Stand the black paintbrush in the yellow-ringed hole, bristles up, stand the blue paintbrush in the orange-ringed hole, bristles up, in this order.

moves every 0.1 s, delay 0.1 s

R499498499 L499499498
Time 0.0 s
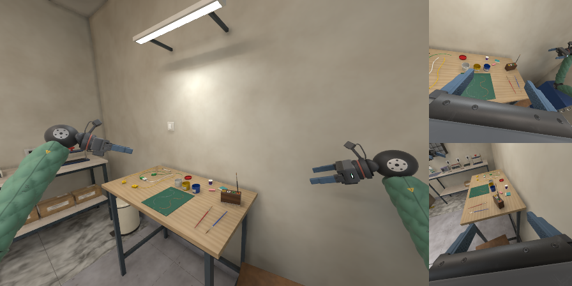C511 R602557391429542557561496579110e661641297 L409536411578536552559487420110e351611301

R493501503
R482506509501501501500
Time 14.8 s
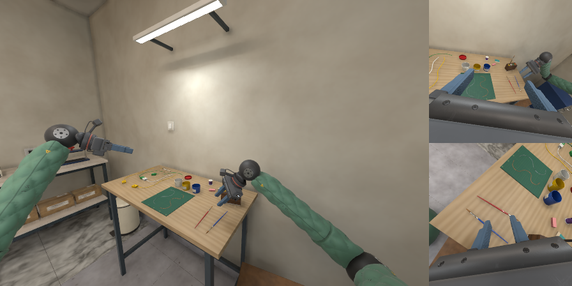C511 R506597407441579517476462589040e631624350 L410536410578536552559487420110e352611301

R494508489500488486500
R495509489500489485500
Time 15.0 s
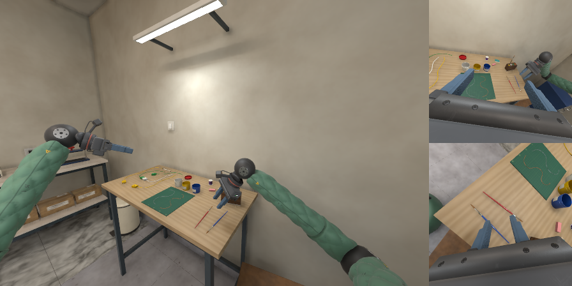C511 R505599405448585512464465586040e629621354 L410536410578536552559487420110e352611301

R496509489500489485500e487483517
R496509490500488485500e494471518
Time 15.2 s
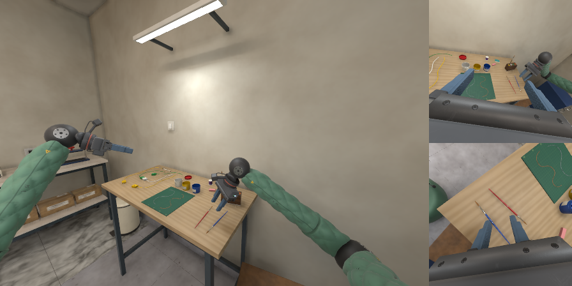C511 R504601403457590508453470583040e626619357 L410536410578536552559487420110e352610301

R497509491500488485500e498462518
R498509491500488485500e497461517
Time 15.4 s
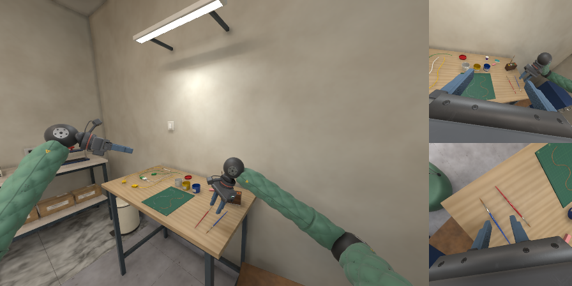C511 R503604401466594505443475578040e625612360 L410536410578536552559487420110e352610301

R498510492500488486500e494463516
R499511493500489486500e492465515
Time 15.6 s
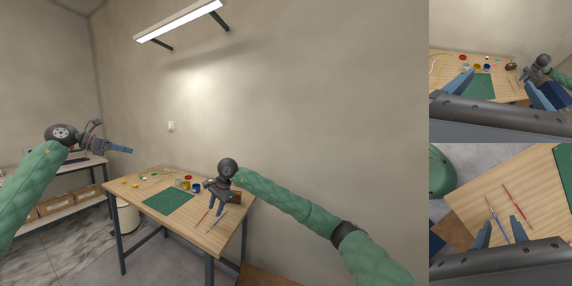C511 R503606399477597502434483573040e625603364 L410536410578536552559487420110e352610301

R500512495500489486500e491467514
R500513496500491489500e492472511
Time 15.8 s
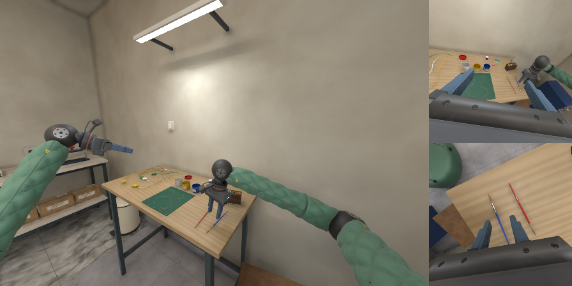C511 R503609398487599501426490567040e625595367 L410536410578536552559487420110e352610301

R500513496500494492500e493480508
R500508497500497496500e496487505
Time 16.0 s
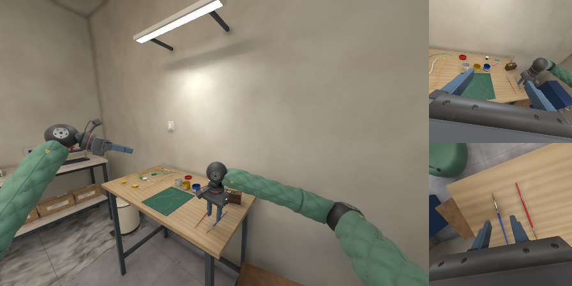C511 R503612397496600500421497561040e624588369 L410536410578536552559487420110e352610301

R500503499e497491503
Re497496502
